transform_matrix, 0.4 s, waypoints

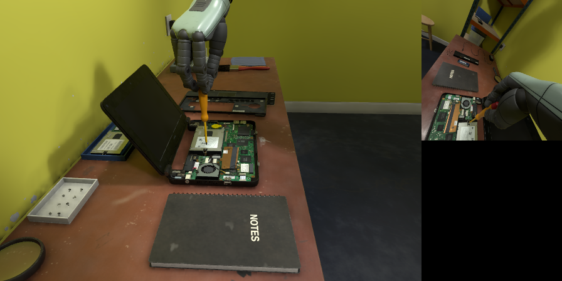R 275 473 171, -5 4 -100, -88 47 7, 3, tips 20 45 148, 31 66 150, 7 69 149, -14 52 67. Camera -289 379 359, 86 13 -49, 13 -99 -4
matrix: -0.467 -0.883 -0.052 0.275 -0.884 0.465 0.042 0.473 -0.013 0.065 -0.998 0.171; gripper: 0.003; thumb: 0.020 0.045 0.148; index: 0.031 0.066 0.150; middle: 0.007 0.069 0.149; ring: -0.014 0.052 0.067

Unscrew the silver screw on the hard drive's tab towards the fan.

matrix: -0.822 -0.569 -0.024 0.274 -0.569 0.819 0.071 0.471 -0.020 0.072 -0.997 0.171; gripper: 0.000; thumb: 0.020 0.061 0.142; index: 0.029 0.059 0.147; middle: 0.007 0.058 0.144; ring: -0.014 0.051 0.068
